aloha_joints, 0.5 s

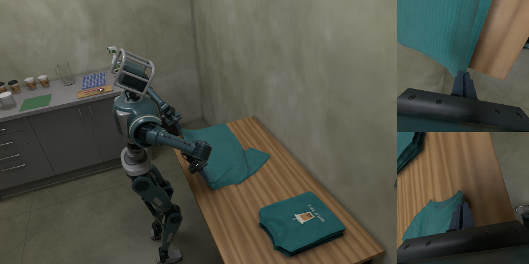R joints 83 47 -133 132 -146 92 17, 319 -294 865, 33 -48 -81, -93 0 -38, 4. L joints 73 81 -117 136 -151 56 -12, 319 302 870, 39 0 -92, -92 -1 -39, 3. Torso joints 462. Base. Camera -26 -1566 2095, 21 80 -56, 95 -31 -10
[1.270, 1.407, -2.043, 2.367, -2.643, 0.975, -0.205, 0.03, 1.449, 0.826, -2.326, 2.298, -2.541, 1.609, 0.302, 0.03, 0.462, 0.000, 0.000, 0.000]

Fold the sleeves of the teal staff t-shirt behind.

[1.152, 1.404, -2.093, 2.369, -2.795, 0.952, -0.110, 0.00, 1.329, 0.801, -2.372, 2.297, -2.625, 1.624, 0.386, 0.02, 0.462, 0.000, 0.000, 0.000]
